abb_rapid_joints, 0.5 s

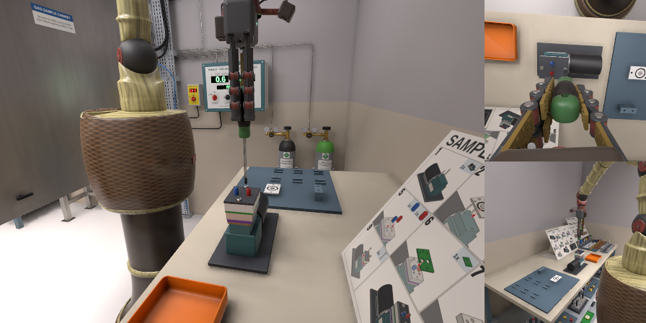R joints 48 8 38 83 0 51 138, 414 -421 302, 0 1 -100, 11 99 0, 30. Torso joints 412. Camera 426 -908 336, -4 96 -28, 100 3 -3
MoveAbsJ [47.8,7.8,37.9,83.3,0.2,51.0,138.4], vmax, fine, tool0;
g_MoveTo 30.2;
Set_torso [411.7];

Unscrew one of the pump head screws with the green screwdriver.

MoveAbsJ [47.9,8.6,38.2,83.3,0.2,50.1,156.0], vmax, fine, tool0;
g_MoveTo 0.1;
